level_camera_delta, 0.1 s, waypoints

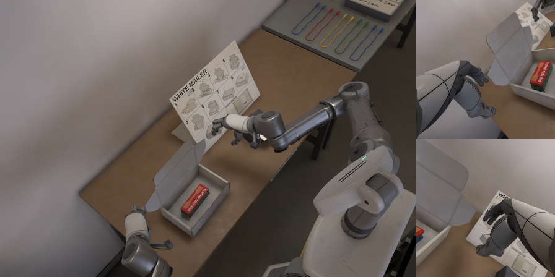R -17 1191 818, -34 94 8, -80 -33 50, 64, tips 12 11 134, 26 91 135, 7 91 135, -11 44 71. L -293 1192 473, -5 96 28, 35 28 -90, 63, tips 12 -11 134, 26 -91 136, 7 -91 136, -11 -43 71. Base. Camera 1376, -6 82 56, 100 7 0

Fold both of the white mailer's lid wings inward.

R422507559500516513501t500500500i500500500m500500500r500500499 L462505530512466499501t500500500i500500500m500500500r500499499 B500500500
